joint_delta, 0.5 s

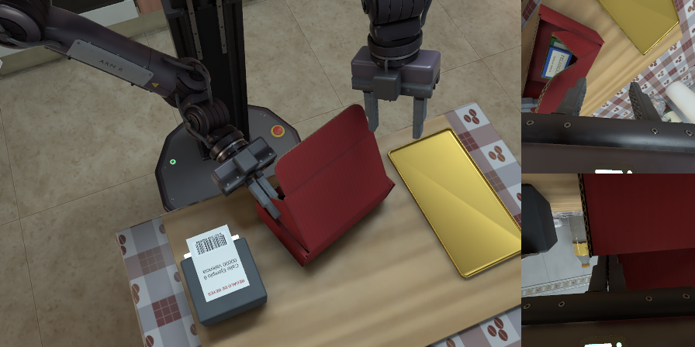R joints -2 17 -74 70 53 10 31, 389 3 109, 92 34 -19, -34 94 1, 2. L joints -27 30 -24 133 24 -77 -32, 361 200 248, 43 7 -90, 64 68 36, 57. Torso joints 915. Base. Camera 625 -102 840, -39 12 -91, 31 95 0

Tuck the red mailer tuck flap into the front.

R499499500499502504501501 L741505309436403326531500 B500500500
